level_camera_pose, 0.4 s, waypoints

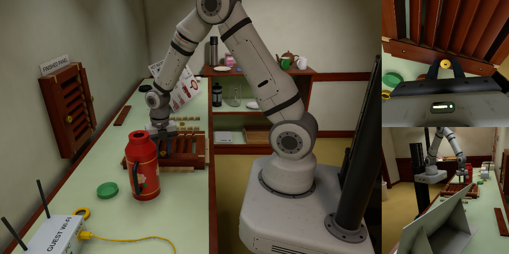R -125 535 863, 0 100 0, 96 0 29, 33. Base. Camera 1401, -1 44 90, 100 3 0
R469634466500600500596500529033 B500500500

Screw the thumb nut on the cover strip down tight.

R469634466500600500568501573000
